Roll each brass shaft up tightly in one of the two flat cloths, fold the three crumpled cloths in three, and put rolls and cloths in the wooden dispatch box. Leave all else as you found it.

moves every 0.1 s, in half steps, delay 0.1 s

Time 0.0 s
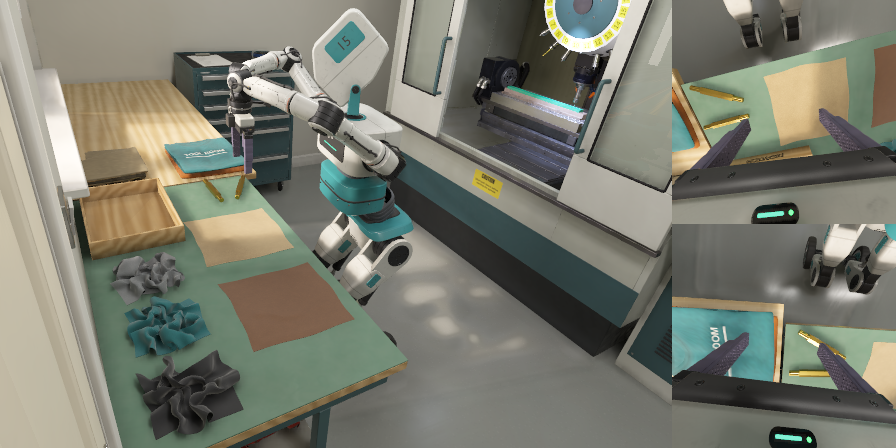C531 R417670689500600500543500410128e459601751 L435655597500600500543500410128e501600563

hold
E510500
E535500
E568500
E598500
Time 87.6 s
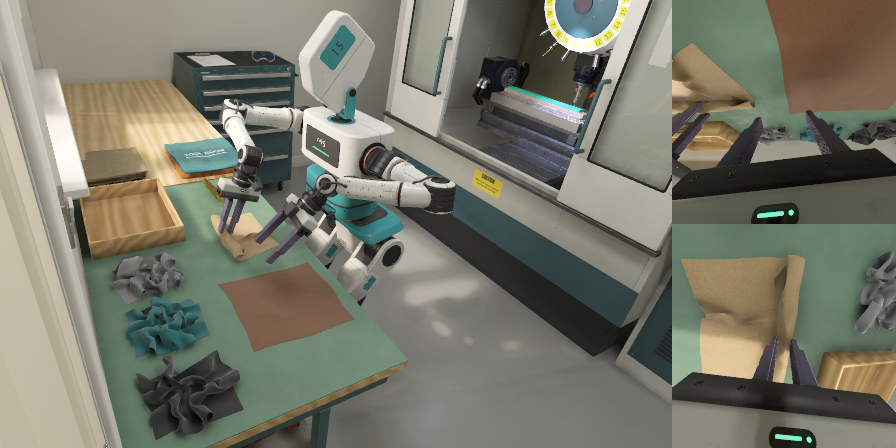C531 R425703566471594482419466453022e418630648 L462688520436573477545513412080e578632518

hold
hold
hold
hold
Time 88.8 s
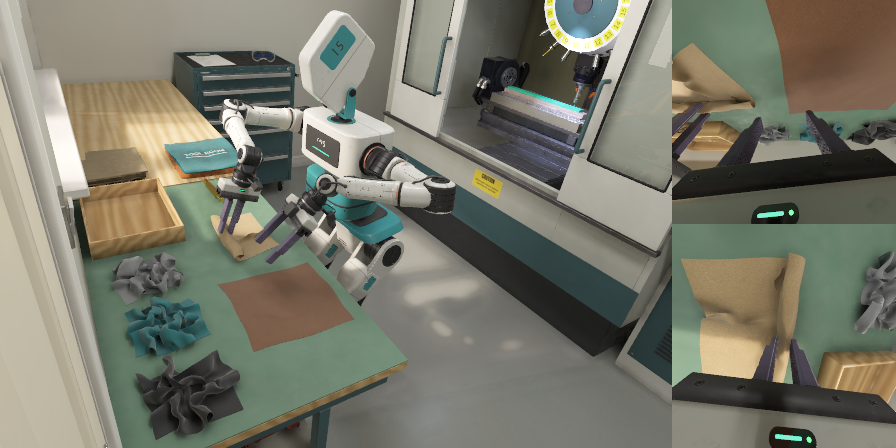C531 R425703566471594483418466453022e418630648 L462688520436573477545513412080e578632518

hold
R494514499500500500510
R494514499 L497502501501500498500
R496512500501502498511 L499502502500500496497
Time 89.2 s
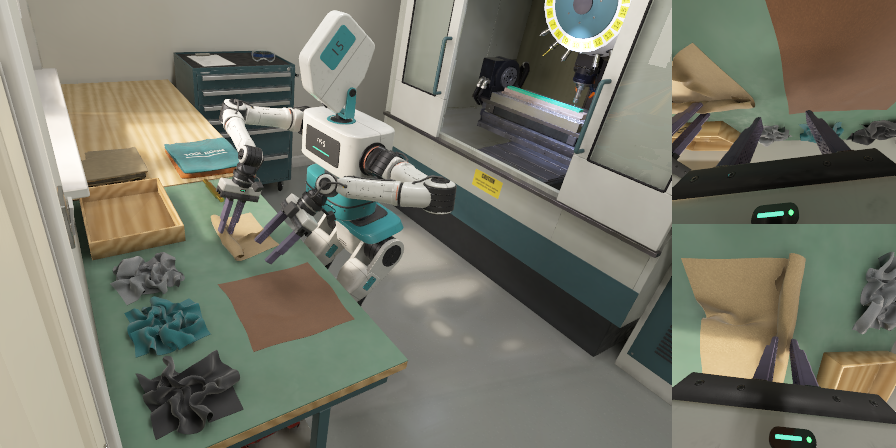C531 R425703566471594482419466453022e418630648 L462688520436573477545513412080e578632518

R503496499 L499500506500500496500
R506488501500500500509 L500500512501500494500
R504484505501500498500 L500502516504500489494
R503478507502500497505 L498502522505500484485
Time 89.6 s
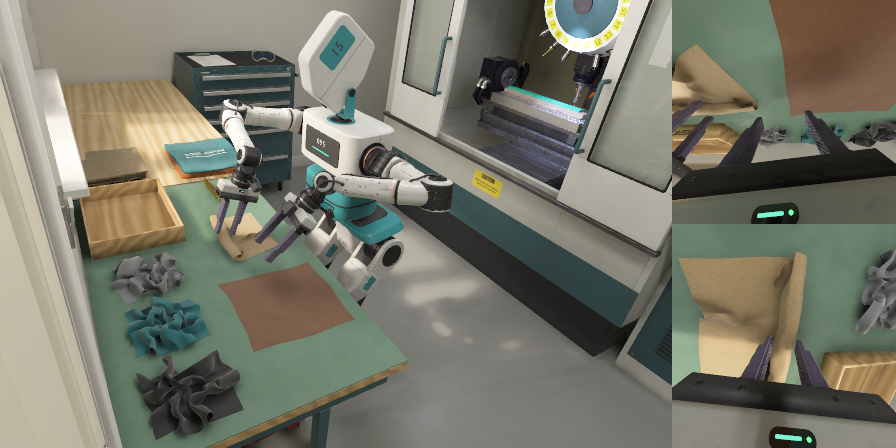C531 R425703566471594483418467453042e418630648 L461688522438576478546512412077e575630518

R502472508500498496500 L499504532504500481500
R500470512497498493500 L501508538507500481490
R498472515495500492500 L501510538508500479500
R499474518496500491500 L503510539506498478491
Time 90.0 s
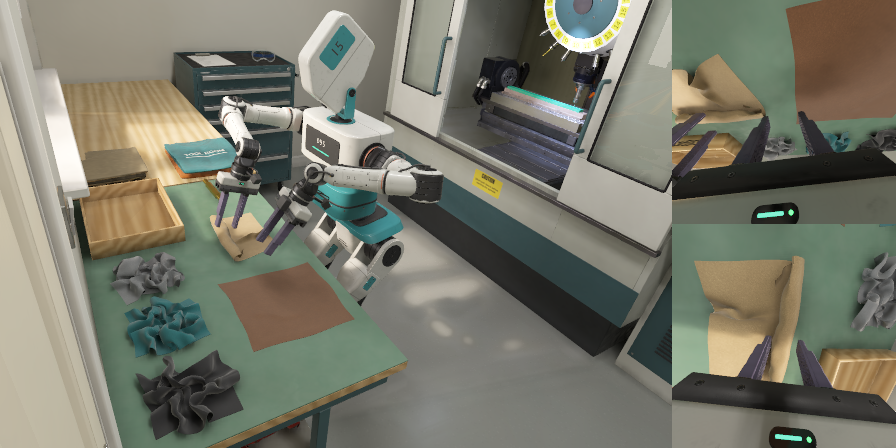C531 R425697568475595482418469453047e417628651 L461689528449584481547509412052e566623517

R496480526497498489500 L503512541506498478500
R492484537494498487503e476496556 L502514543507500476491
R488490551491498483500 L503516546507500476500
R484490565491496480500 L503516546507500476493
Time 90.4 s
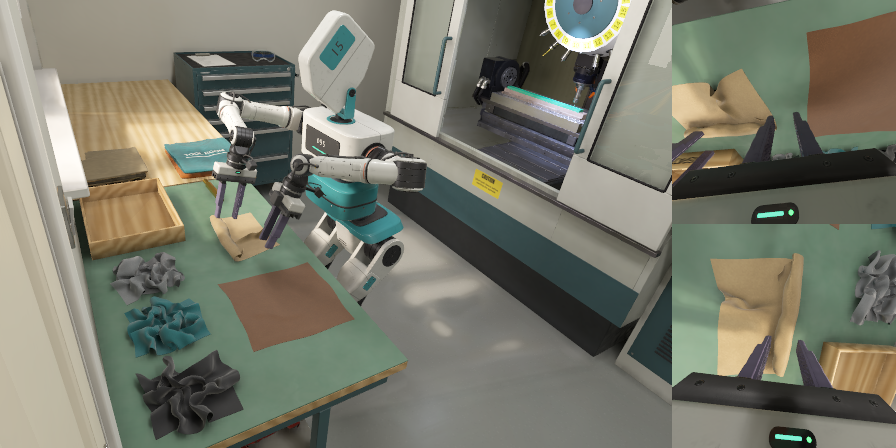C531 R424692574483596478416474453047e413626660 L462692538465593486549505413034e554617518

R483492571489496479500 L502518543509500477500
R481494575489498479500 L503518541508500479494
R481496575489498479500 L503518539507500481500
R482498573489496479500 L503518534506500482495
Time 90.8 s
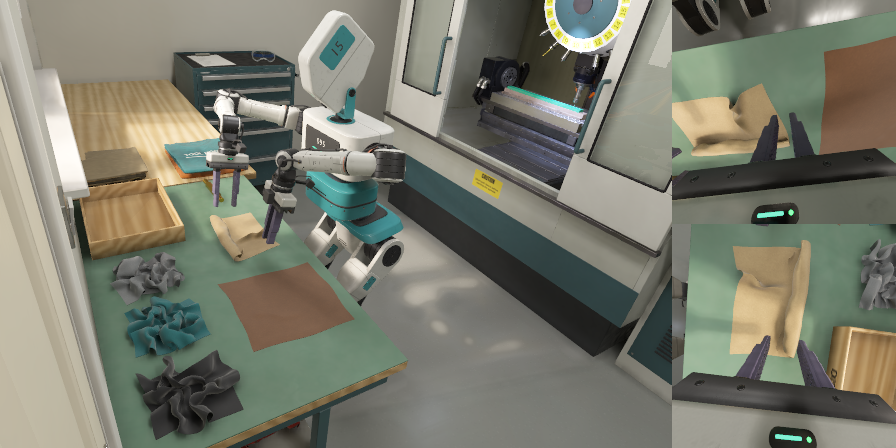C531 R420690590498595470414483453050e407631684 L463695547482598491550501413021e541614521

R481500568491496480500 L501518529506500485500
R481500563491498483500 L500516523507500488496
R482500557493498484500 L499516521506500490500e475500506
R483502555493496484500 L500516519505500491500e477500507
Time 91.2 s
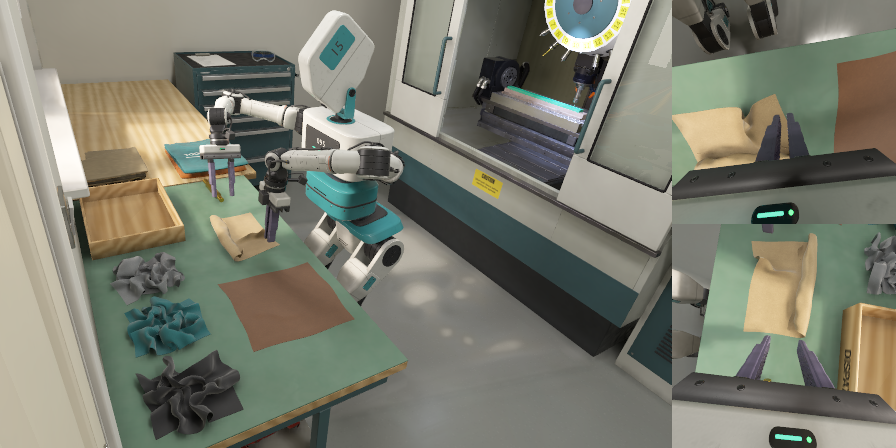C531 R416690605512592462413491452050e407638705 L463699554493600496550500414012e532614523

R484504551495496485500 L501516514504500493500
R484502542496498488500 L498514511503500495500
R490502529496500491500 L499510506502500497500
R494504518499500495500 L501506503501500498503
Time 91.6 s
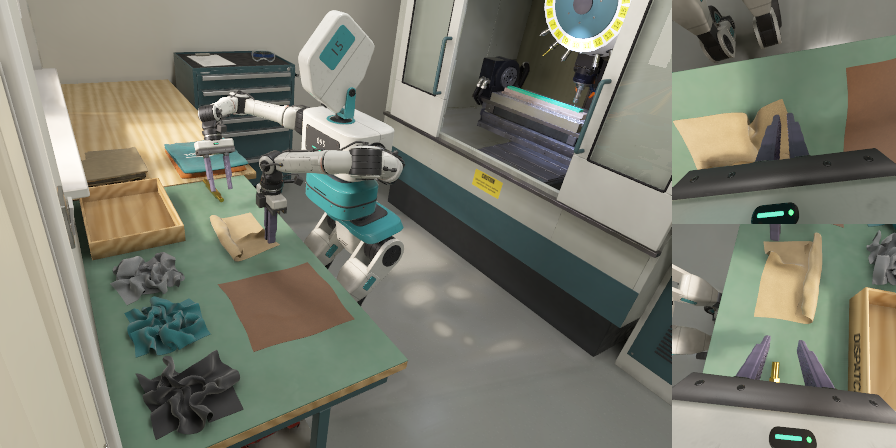C531 R413690616523588457413498450050e411642718 L463703558499600499550500414012e527615524

R498502508
hold
R500500500500500500500
L500500500500500500495
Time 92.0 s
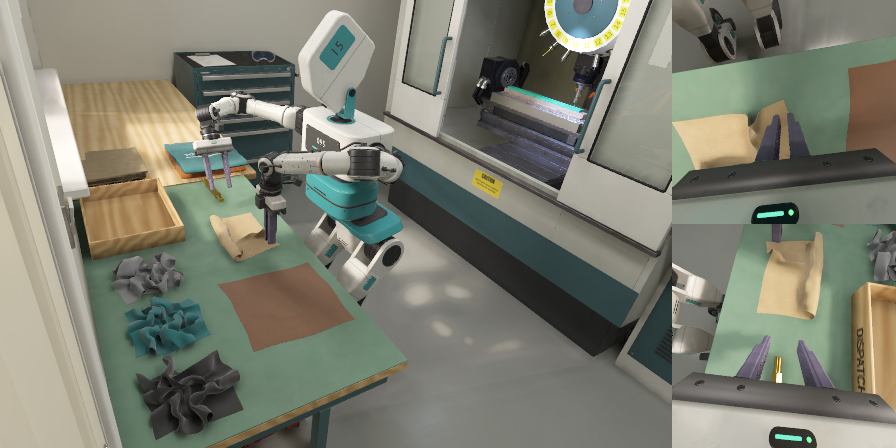C531 R412691619525587457413500450050e412643720 L463703558500600500550500414015e527615524

hold
hold
L499502502
L500504504500498500500
L502508508500494500500
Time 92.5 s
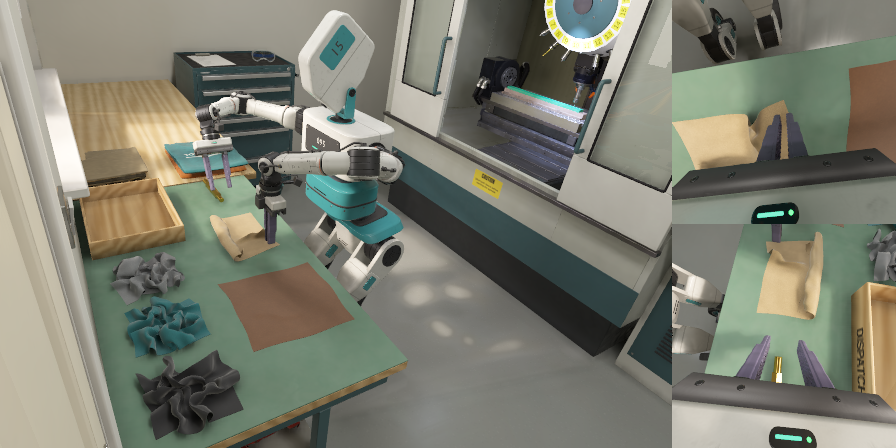C531 R412691619525587457413500450050e412643720 L463704558500600500550500414010e526615524

L503512511500490500503
L501514510500492500500
L500516507500496500500
L502514501
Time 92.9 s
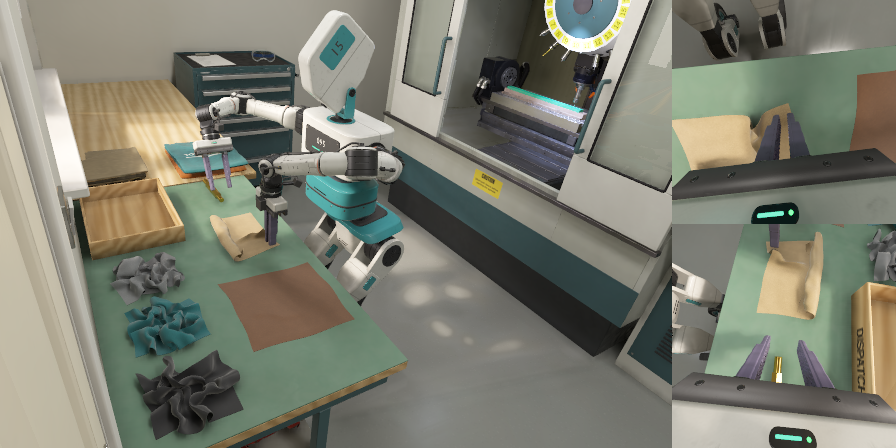C531 R412691619525587457413500450050e412643720 L463706560500600499555499417013e525616525

L502510497
L502506492502502501500
L505502487502506501500
L506502482500508500500
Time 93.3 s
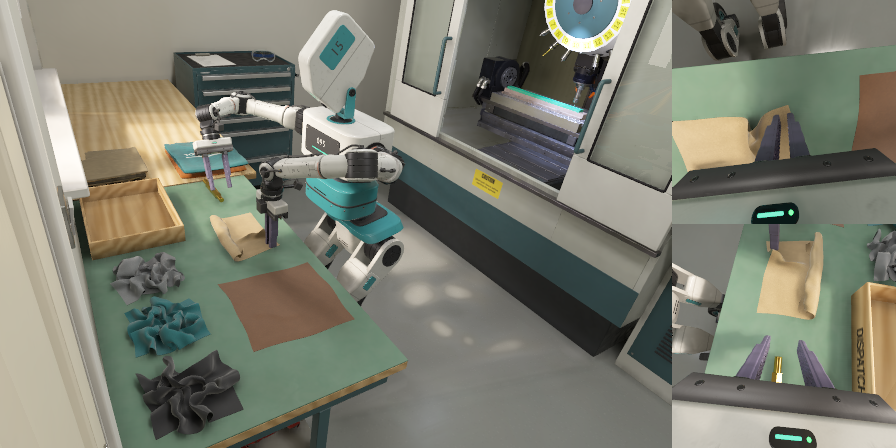C531 R412691619525587457413500450050e412643720 L464708559500600500554500416013e525617524

L507502481498508499500
L506502478498508499500
L506502478500510500500
L506502478500510500500
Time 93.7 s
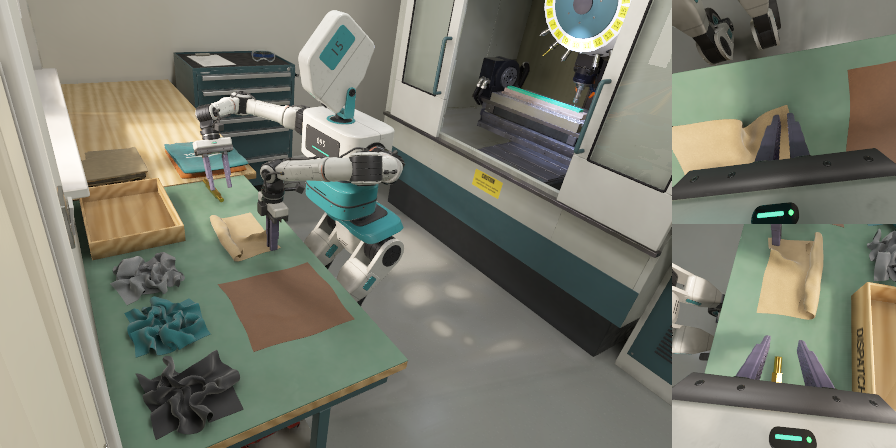C531 R412691619525587457413500450050e412643720 L465708555500600500549500413013e528618522

L506502478498510499500
L506502478498510499500
L505500480500508500500e511498497
L502494485499504502500
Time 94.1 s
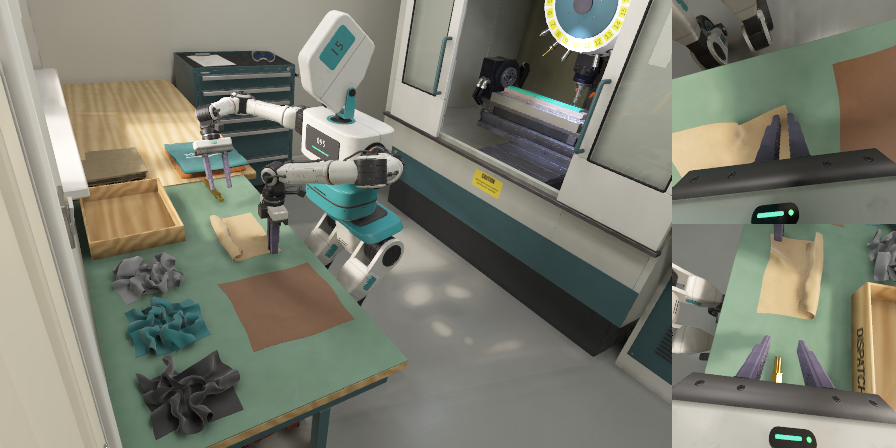C531 R412691619525587457413500450050e412643720 L466708551500600500542500409013e531619521

L497486489497502505500
L496480495497502505500
L498480499497500505500
L498486499
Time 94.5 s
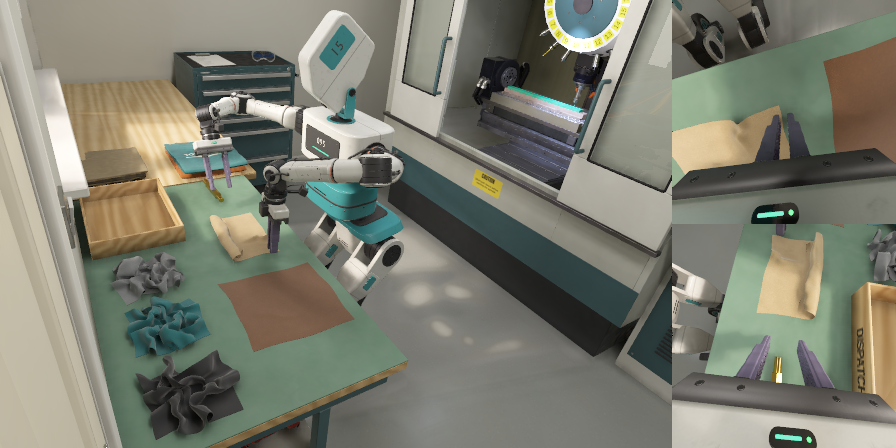C531 R412691619525587457413500450050e412643720 L466705549497600499540500409013e534618520

L498492499499500502500
hold
hold
hold
L496496502498500503503
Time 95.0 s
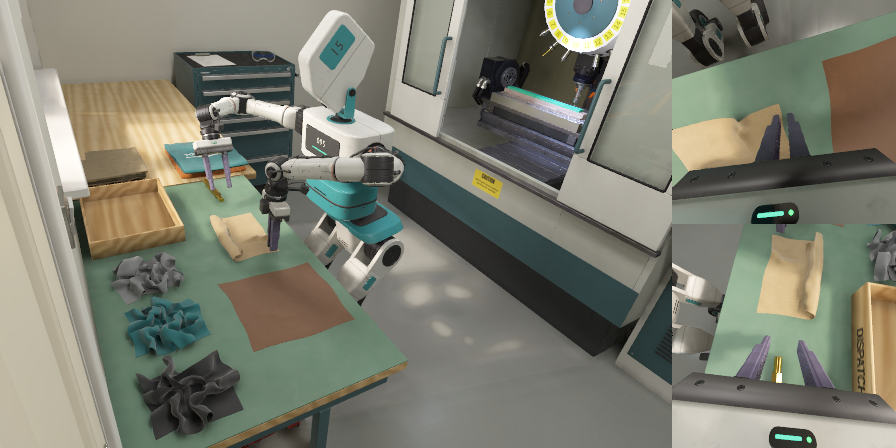C531 R412691619525587457413500450050e412643720 L466703549495600498541500409013e535617521

L490490508496498507511
L480482514492496514500
L468476518489496519520
L458474524487496525500
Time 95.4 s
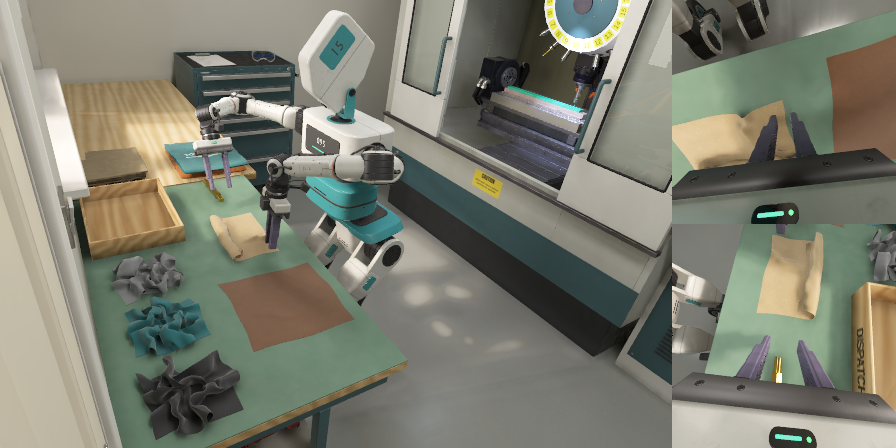C531 R412691619525587457413500450050e412643720 L463701550490599494542499409024e535615521

L450476526485496529512e481472521
L442480523485494529500e470472524
L437486523485494529512e461480523
L433490523487496530500e454488526
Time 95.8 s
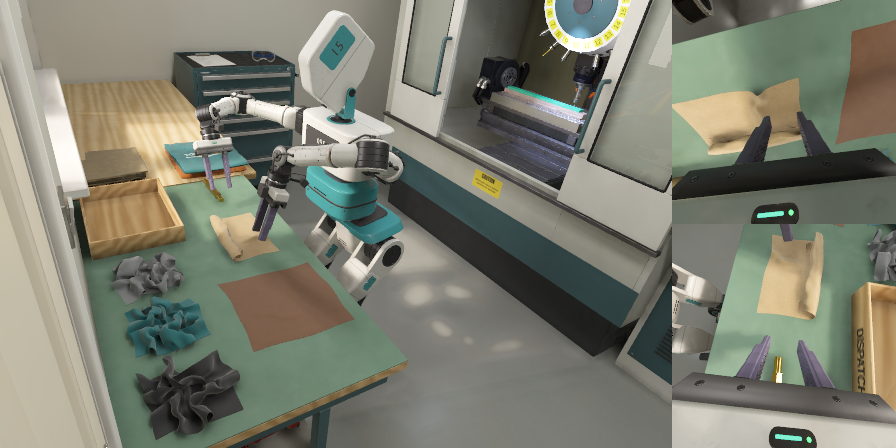C531 R412691619525587457413500450050e412643720 L452696556470594482546498411048e530610526

L429492521487496530510
L426492519488496528500
L425494516488498528506
L431498510488498523500
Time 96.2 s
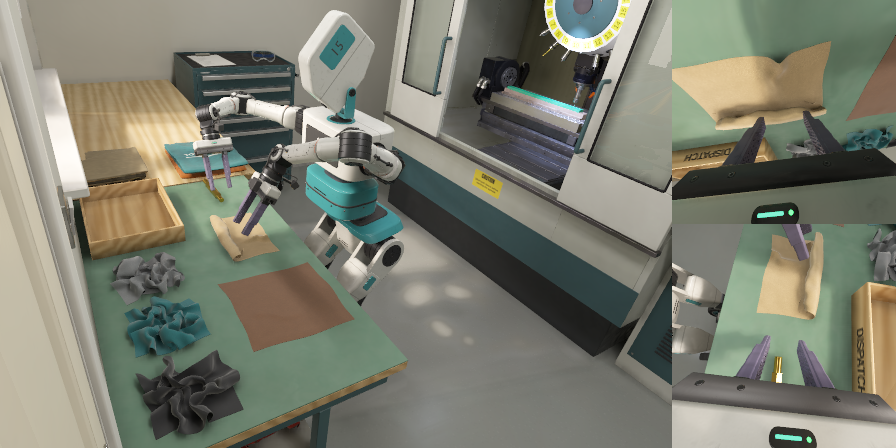C531 R412691619525587457413500450050e412643720 L437694560452583472549499413070e519608532

L435502503490500520500
L443510498492500516500e463516520
L454520496493500512503
L461528495494500510500
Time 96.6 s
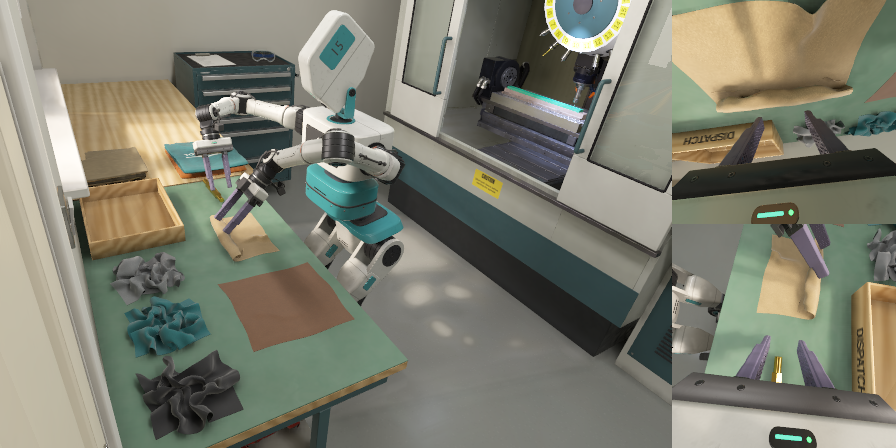C531 R412691619525587457413500450050e412643720 L422695561440572465550500414076e509611537

L466534494495500509500
L480530495
L493524500499502502500
L503518502
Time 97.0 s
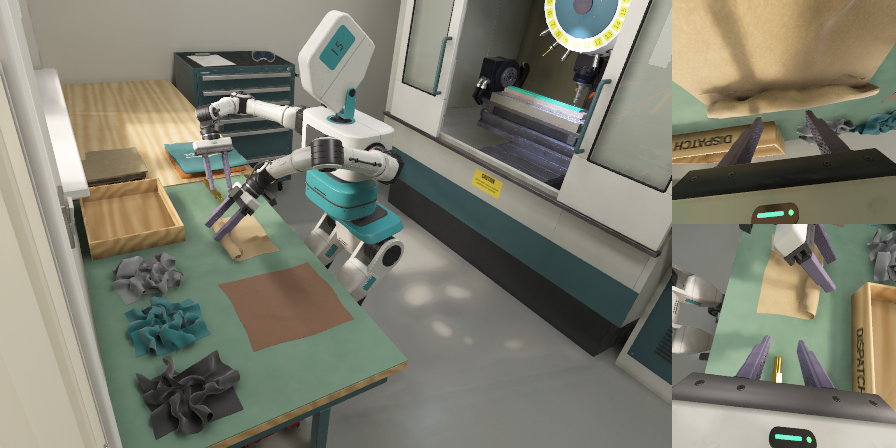C531 R412691619525587457413500450050e412643720 L415701561436567463550499414079e502617539

L510514503
L515508506
L517500510e501494503
L522496513e502488504
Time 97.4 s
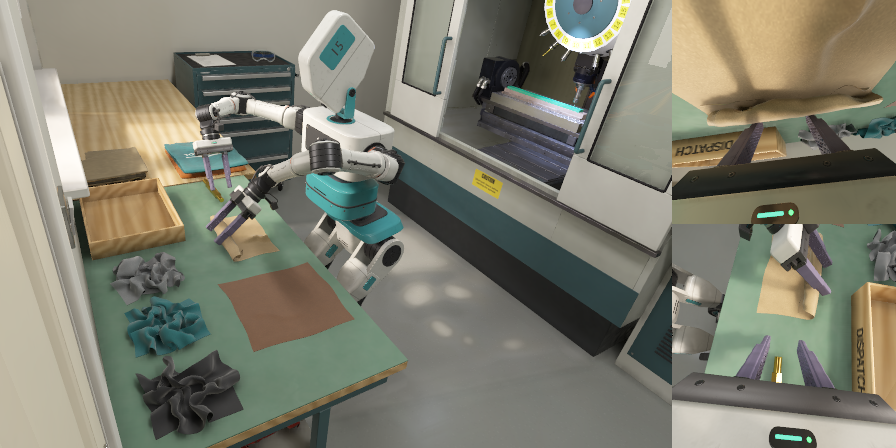C531 R412691619525587457413500450050e412643720 L416704561436567463550500413079e502619538

L526494515500500500500
L526492515
L525490513
L527492514
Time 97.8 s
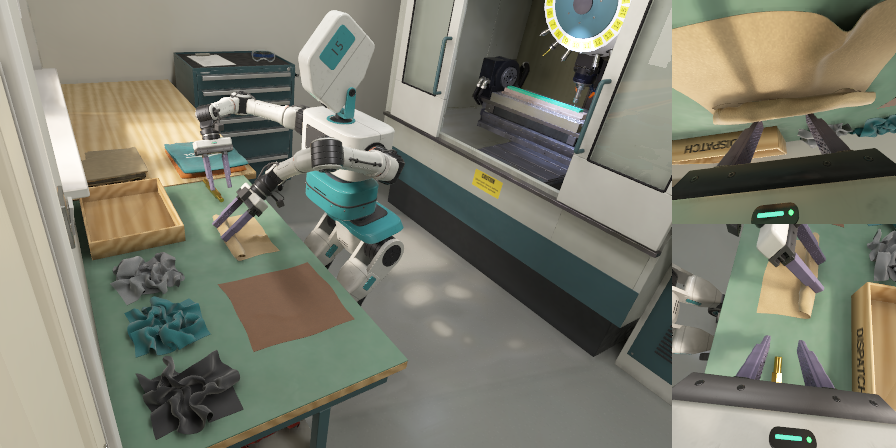C531 R412691619525587457413500450050e412643720 L421702564435566463550500413079e503617539

L526492515
L526492515
L526492515e504486505
L526494515e501486505
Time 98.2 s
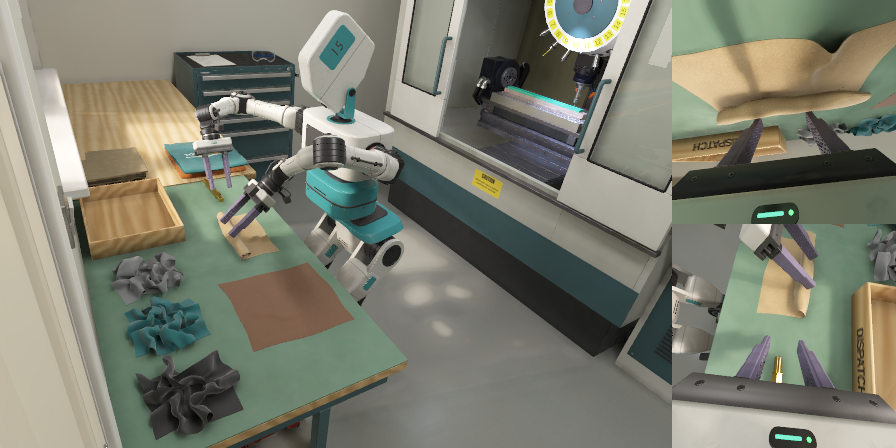C531 R412691619525587457413500450050e412643720 L427700567435566463550500413079e504615538

L524496514e500492504
L522498513e501496503
L519500511e501496503
L512500507
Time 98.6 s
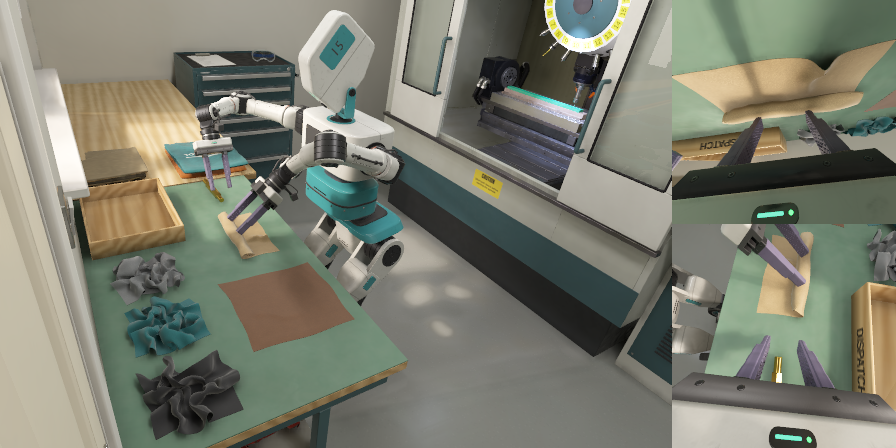C531 R412691619525587457413500450050e412643720 L432699571436567463550500413079e504613539

L509500505
hold
hold
hold
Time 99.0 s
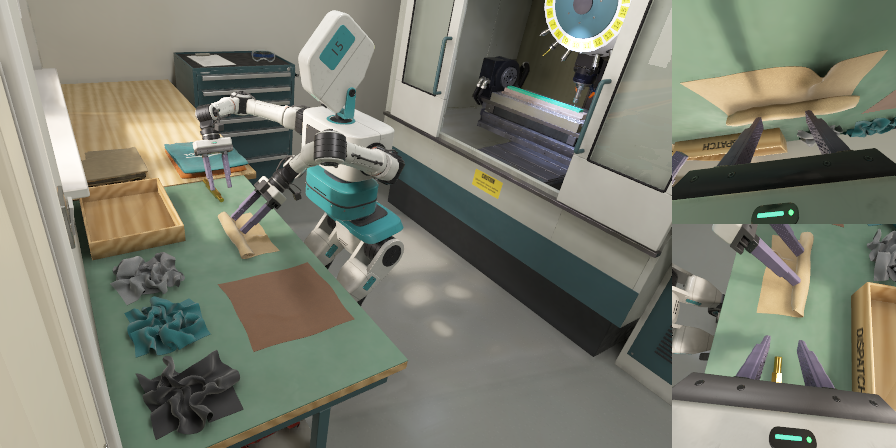C531 R412691619525587457413500450050e412643720 L434699572436567463550500413079e504613540

L495494497
L490488494501500498500
L474488485502500497500
L460494476503500495500
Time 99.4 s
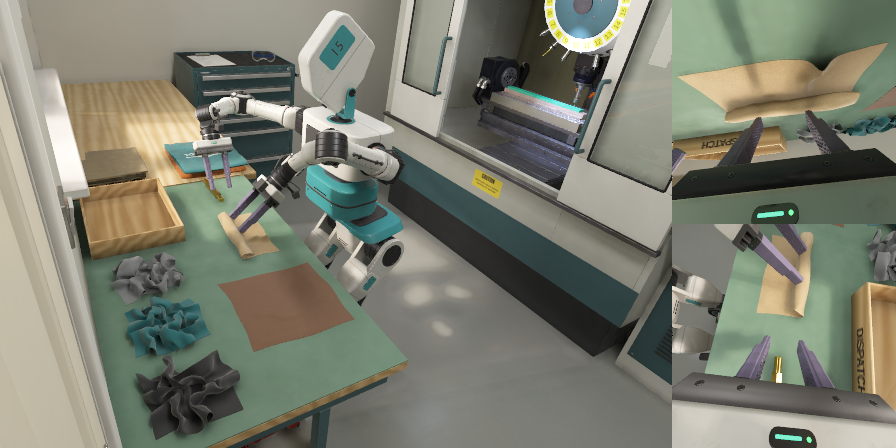C531 R412691619525587457413500450050e412643720 L432697571436568463550500413079e505612539

L454506472
L455518473e491514499
L469526482500500500500
L485528494
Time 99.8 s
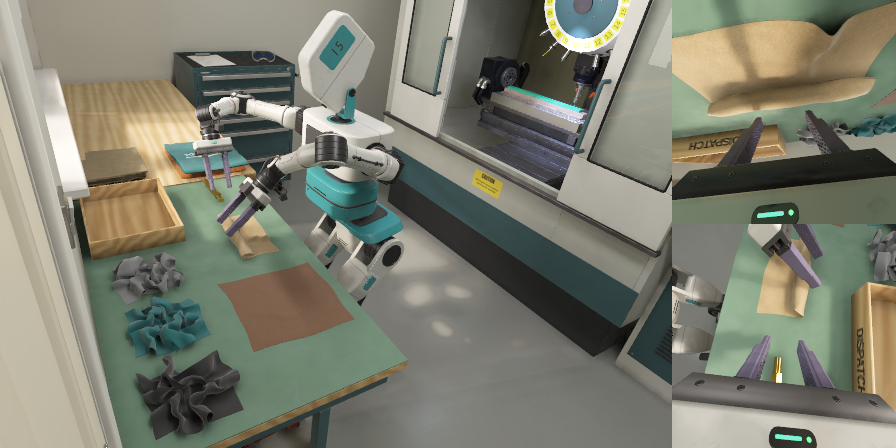C531 R412691619525587457413500450050e412643720 L423699565438569464550500413079e505614538

L498526499
L505516503
L510510506
L514506508
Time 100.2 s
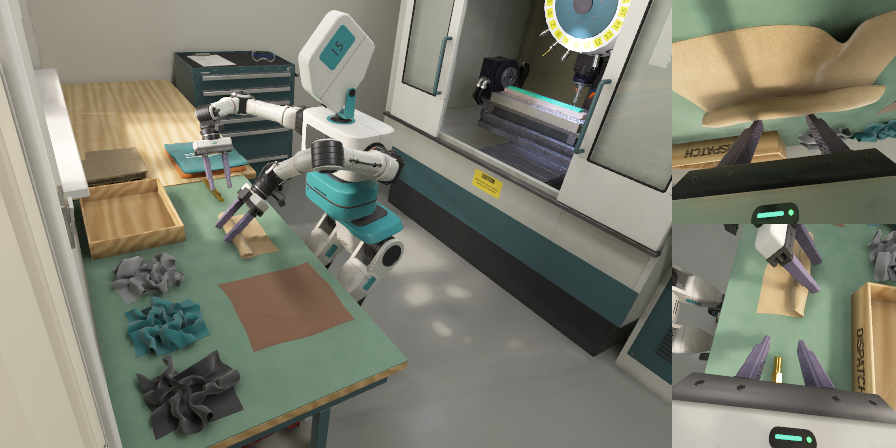C531 R412691619525587457413500450050e412643720 L423704565438569464550500413079e503618538

L519498511
L522492513
L524492514e502488504
L524490514e504484505
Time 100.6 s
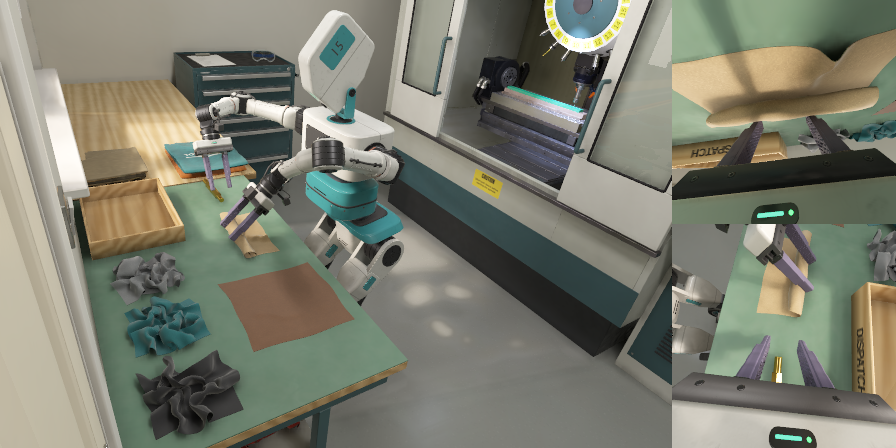C531 R412691619525587457413500450050e412643720 L427703567437569464550500413079e503617538

L524490514
L524490514
L525490513
L524492514
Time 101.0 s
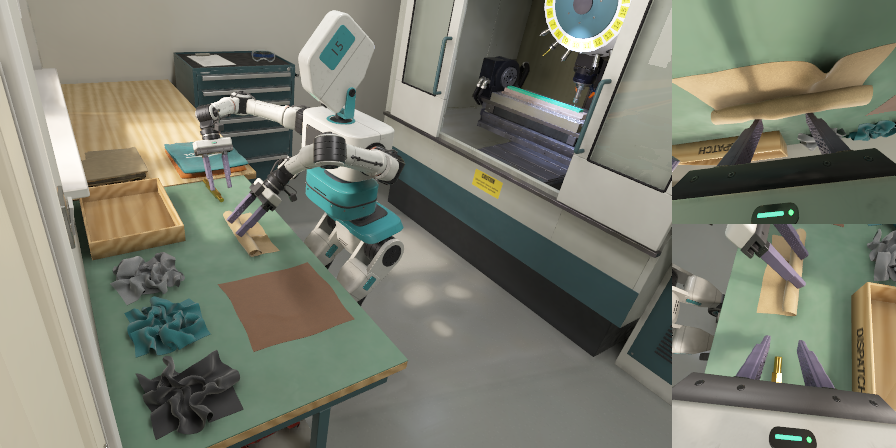C531 R412691619525587457413500450050e412643720 L432701571437569464550500413079e504615539

L524494514
L524498514
L524500514e499492506
L521502512e499492506
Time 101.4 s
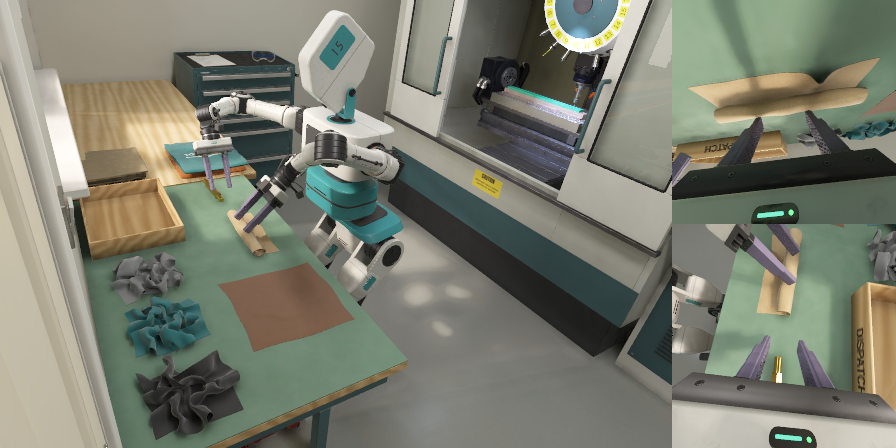C531 R412691619525587457413500450050e412643720 L437699574437569464550500413079e505613539

L514504508
L509506505
L503504502
hold
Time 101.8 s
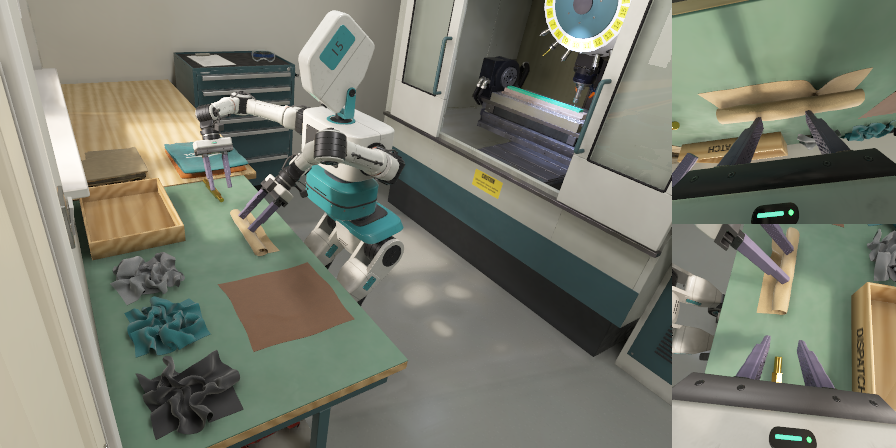C531 R412691619525587457413500450050e412643720 L440699575437569464550500413079e504612540

hold
L497494498
L491488495
L474486485
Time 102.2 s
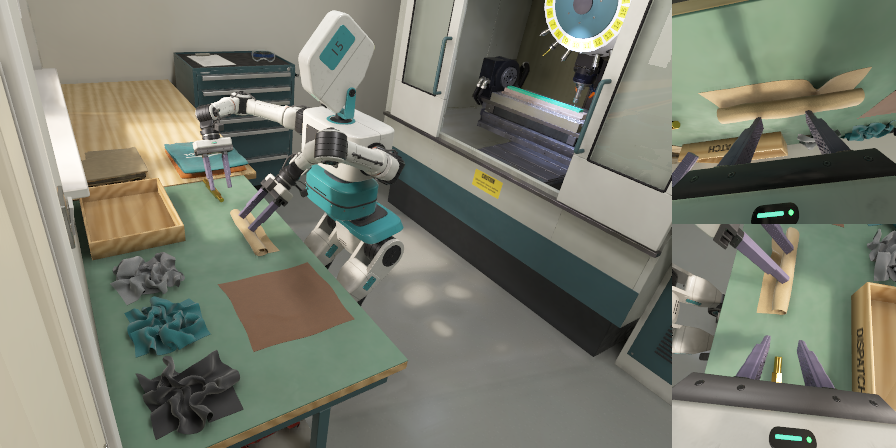C531 R412691619525587457413500450050e412643720 L440698575438569464550500413079e505612540

L460492476
L460510476
L467528481e489518498
L482532491e486518501
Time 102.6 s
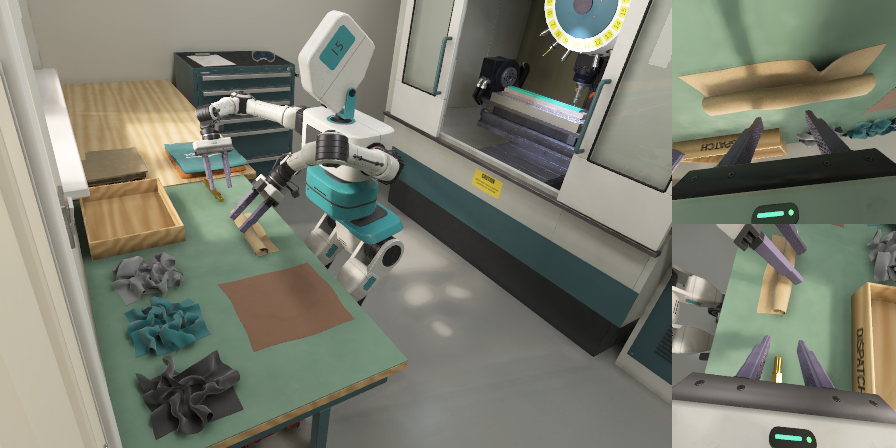C531 R412691619525587457413500450050e412643720 L432699571438570464550500413079e506613538

L496526500e488514500
L503518502
L509512505
L516506508
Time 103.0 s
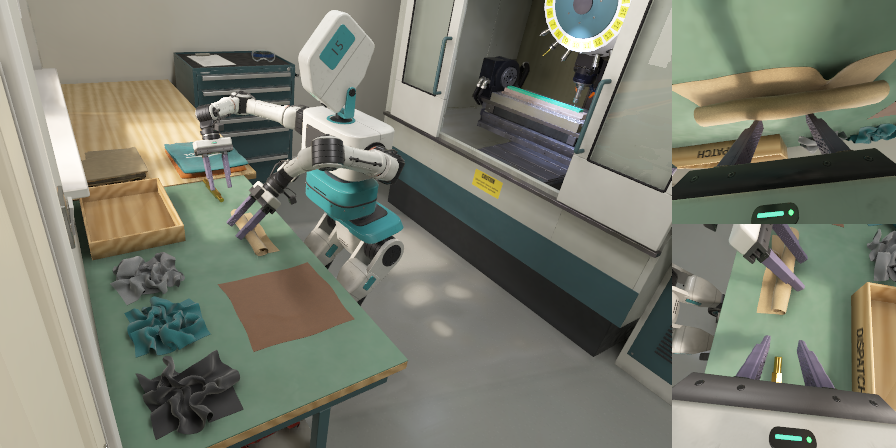C531 R412691619525587457413500450050e412642720 L431704570438569464550500413079e503616539

L520500510
L522492513
L524490514
L526490515
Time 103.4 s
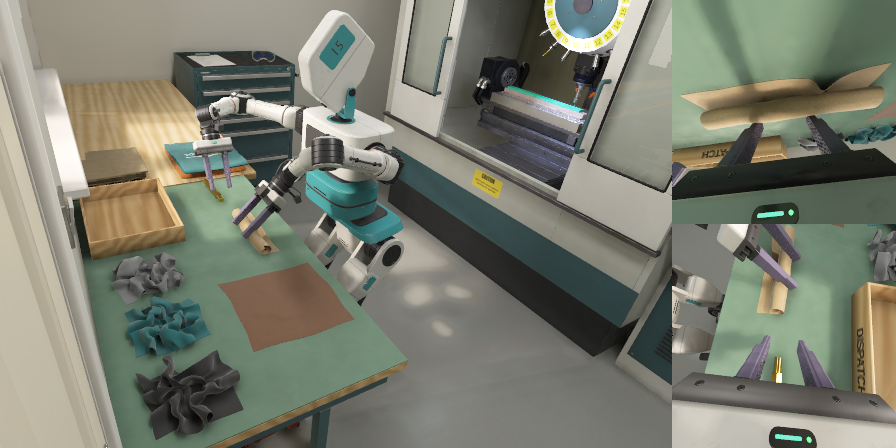C531 R412691619525587457413500450050e412642720 L436703573437569464550500413079e503616539

L526490515e500488507
L524488514e502484508
L524488514e501490505
L524492514e500492504
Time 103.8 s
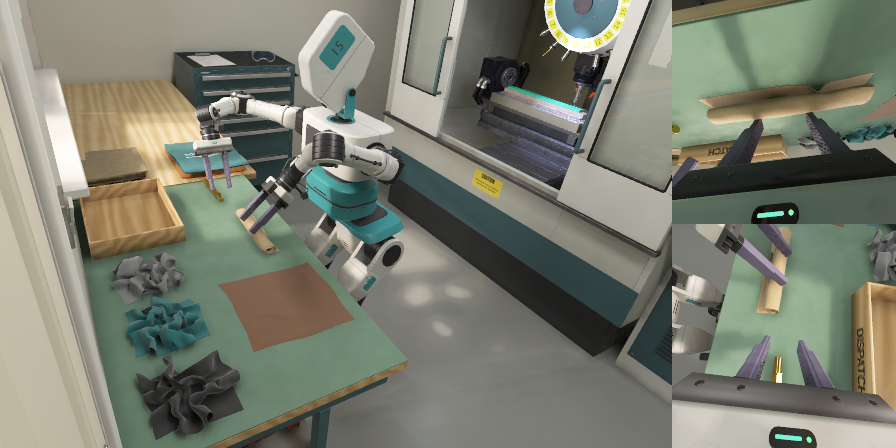C531 R412691619525587457413500450050e412643720 L441701576437569464550500413079e503614540

L526494515e498492508
L527498516e495494509
L527500514
L525502513
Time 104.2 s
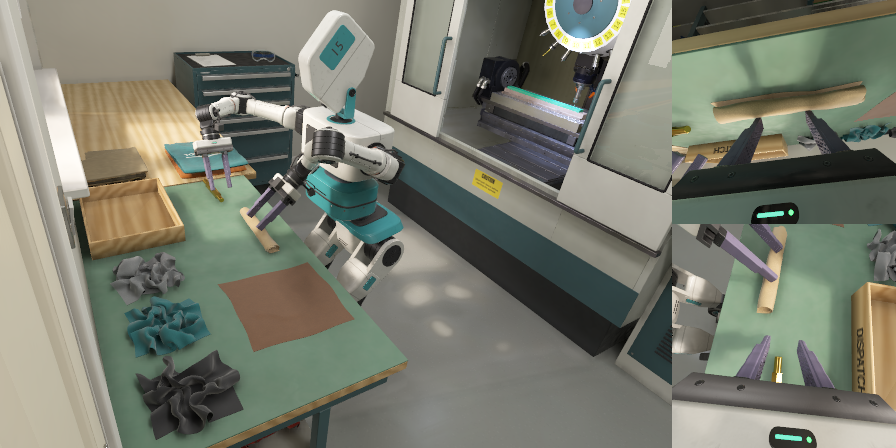C531 R412691619525587457413500450050e412643720 L447699579437569464550500413079e503612542

L523506512
L515508509
L510510506
hold
